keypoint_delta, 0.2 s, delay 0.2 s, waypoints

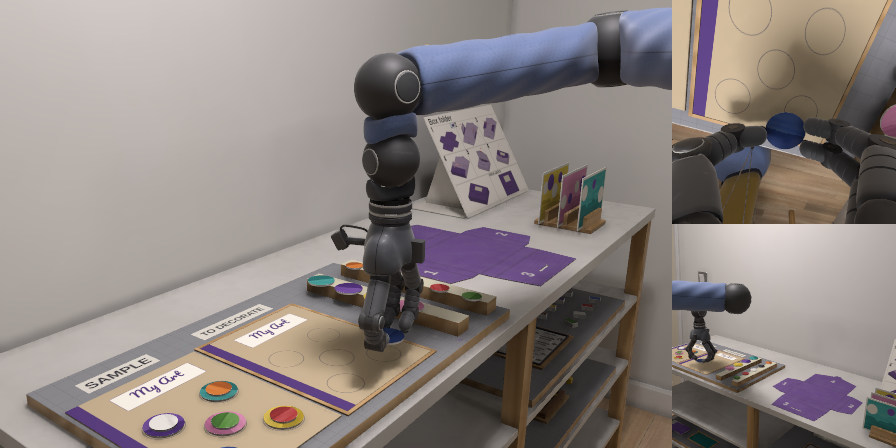R 78 430 891, 1 100 1, 40 -1 91, 40, tips 0 -32 159, 15 32 160, -15 30 160. Base. Camera 495, 0 28 96, 100 0 0

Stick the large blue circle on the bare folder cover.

R456511449505499517492499489t500505498i500496498m500496499 B500500499
